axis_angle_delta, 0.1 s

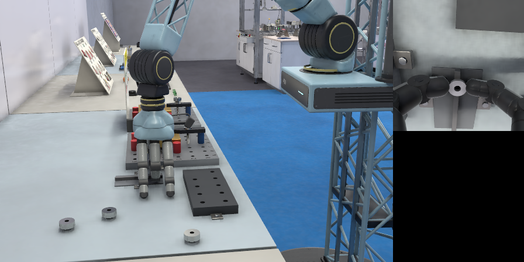R 588 328 9, 1 1 -100, -9 100 1, 20, tips 0 -24 157, 30 112 167, 0 19 159, -30 112 168. Base. Camera 522 1415 427, -4 -96 -27, -100 4 -1

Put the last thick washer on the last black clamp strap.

position: 0.0 -0.1 2.7; rotation: -1.00 0.05 -0.04 0.6; gripper: 0.5; thumb: 0.0 0.3 -0.1; index: 0.0 -0.4 0.3; middle: 0.0 -0.4 -0.2; ring: 0.0 -0.1 0.0
base: 0.0 0.0 0.0
